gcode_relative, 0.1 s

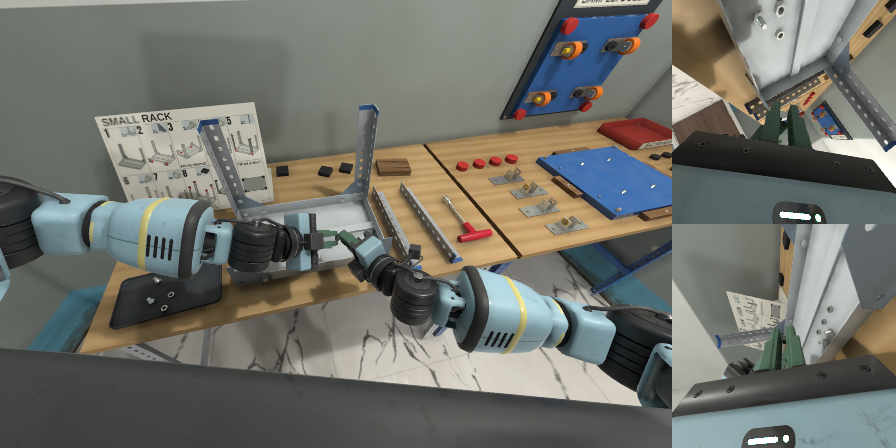R 494 13 126, 77 58 -27, -8 -33 -94, 8. L 495 45 120, 58 -58 -57, 75 10 65, 12. Base. Head 5 49. Camera 141 6 576, 66 5 -75, 8 -100 0

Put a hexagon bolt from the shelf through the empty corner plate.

T1 G91 G1 X0.0 Y0.0 Z0.0 A0.0 B0.0 C0.0 S16.6
T2 G91 G1 X0.0 Y0.0 Z0.0 A0.0 B0.0 C0.0 S0.4
